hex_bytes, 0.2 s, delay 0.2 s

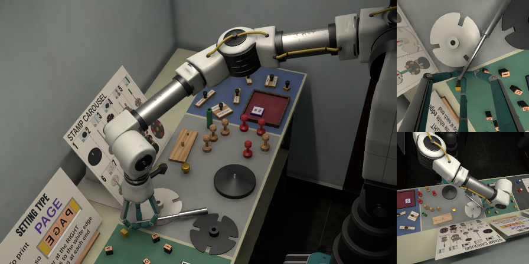R -205 1112 789, -9 100 4, 21 6 -97, 9, tips 0 -14 201, 8 6 200, -8 6 200. Base. Camera 1140, -3 70 71, 100 4 0

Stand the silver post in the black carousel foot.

80575A7D37FE7C28E0FFF800800800800800800800800800800800800
